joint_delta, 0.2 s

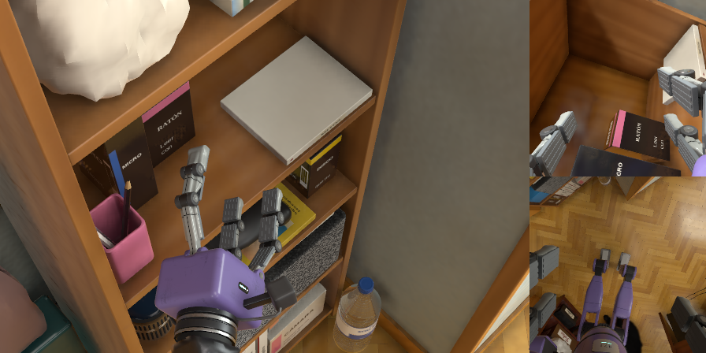R joints 154 55 -76 104 -51 99 -92, 419 33 594, 0 0 -100, 0 -100 0, 128. L joints -34 65 47 132 135 13 64, 495 457 432, 100 -7 -3, -6 -52 -85, 98. Torso joints 375. Camera 30 404 1267, 49 1 -87, 3 -100 0

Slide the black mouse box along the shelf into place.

R498500499502499498500500 L545525424518540637495500 T502
